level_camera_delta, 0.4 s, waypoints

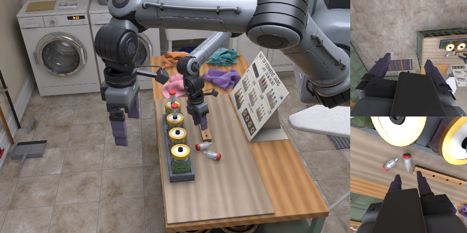R 86 979 1264, 15 99 -5, -53 12 84, 44. L -125 515 664, 0 100 0, 16 0 99, 94. Base. Camera 1121, -2 59 81, 100 3 0

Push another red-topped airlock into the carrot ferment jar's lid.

R505599485516514499500 L501500500500500500500 B500500500
